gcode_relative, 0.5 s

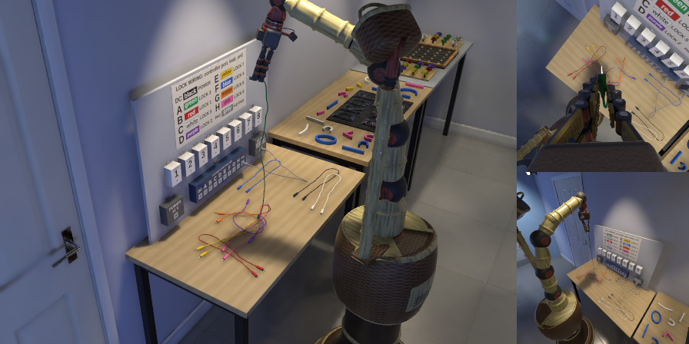R 487 248 731, 15 23 -96, 84 -54 0, 11. Base. Camera -832 1452 1453, 62 -57 -54, -67 -74 1

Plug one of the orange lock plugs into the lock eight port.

G91 G1 X6.2 Y1.4 Z68.5 A1.6 B-0.7 C-3.7 S0.2
